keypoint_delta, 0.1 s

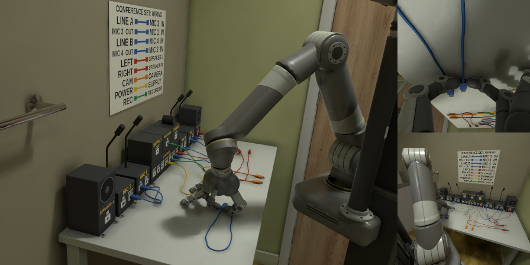R 117 568 964, 12 94 32, -90 -2 43, 11, tips 0 -19 157, 30 126 156, 0 16 160, -30 124 158. Camera 574, 2 30 95, 100 -7 0

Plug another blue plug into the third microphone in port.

R499502501492499504512500494t500505497i500491508m500489494r500490508
